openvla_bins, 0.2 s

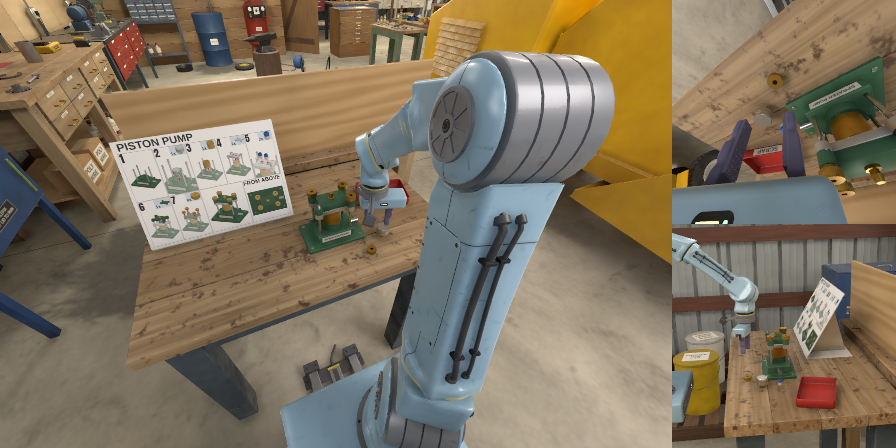R 85 -9 659, 0 72 69, -100 4 -3, 38. Base. Camera 573, 0 -73 -69

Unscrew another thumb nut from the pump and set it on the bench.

125 107 116 129 161 159 136 128 128 128
